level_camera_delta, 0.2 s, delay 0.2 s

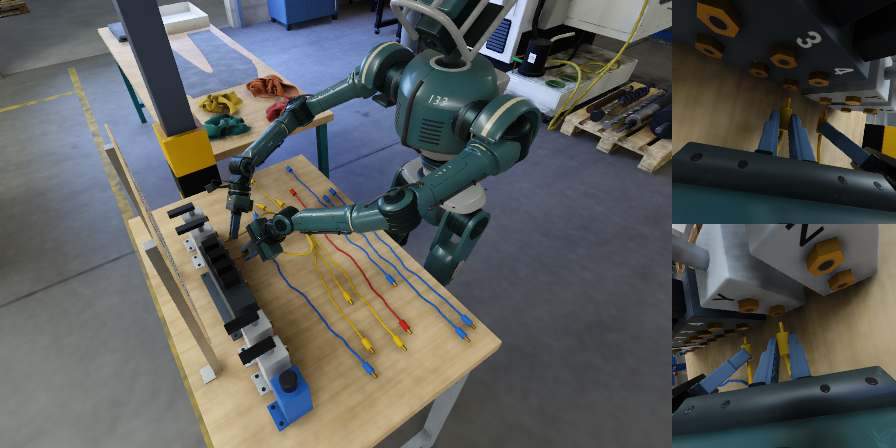R -334 828 806, -15 74 -66, -46 54 71, 14. L -280 828 728, -67 73 11, -46 -53 71, 14. Base. Camera 870, -2 70 71, 100 2 0

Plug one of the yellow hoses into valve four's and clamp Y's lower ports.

R493500494499500502486 L492500495499499501486 B500500500
